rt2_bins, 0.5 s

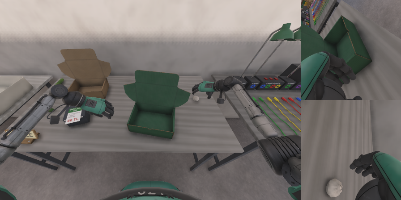R 637 -351 874, 35 -21 -91, 51 86 -1, 86, tips 15 -3 124, 21 98 125, 4 97 125, -12 97 121, -28 98 106. L 431 239 917, 25 -5 -97, 11 99 -2, 31, tips 15 -24 124, 21 -70 125, 4 -70 125, -13 -70 121, -28 -73 110. Base. Head 0 43. Camera 108 0 1377, 69 0 -72, 0 -100 0

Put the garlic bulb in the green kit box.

0 128 128 128 128 128 128 25 128 128 128 128 128 128 128 128 128 128 128 128 128 128 128 128 128 128 128 128 128 172 128 128 128 128 128 128 128 128 128 128 128 128 128 128 128 158 128 128 128 128
